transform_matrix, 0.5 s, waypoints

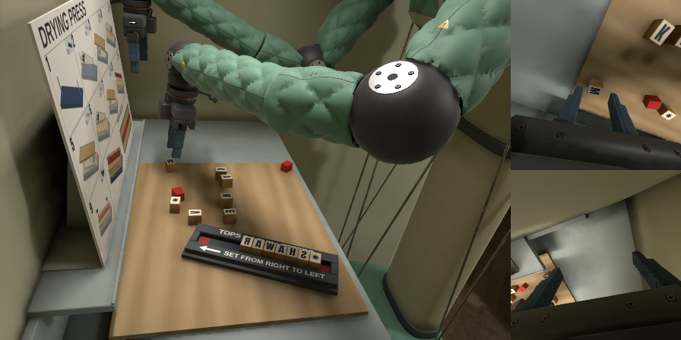R 852 -122 215, 0 0 -100, 0 -100 0, 110. L 743 83 73, 13 4 -99, -31 95 0, 41. Camera 663 857 487, -13 -85 -51, -99 9 11
right matrix: 1.000 0.000 -0.001 0.852 0.000 -1.000 -0.002 -0.122 -0.001 0.002 -1.000 0.215; gripper: 0.110
left matrix: -0.942 -0.309 0.129 0.743 -0.306 0.951 0.044 0.083 -0.136 0.002 -0.991 0.073; gripper: 0.041

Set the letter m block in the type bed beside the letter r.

right matrix: 1.000 0.000 0.000 0.852 0.000 -1.000 -0.001 -0.122 0.000 0.001 -1.000 0.214
left matrix: -0.942 -0.310 0.131 0.747 -0.308 0.951 0.042 0.084 -0.137 -0.001 -0.991 0.042
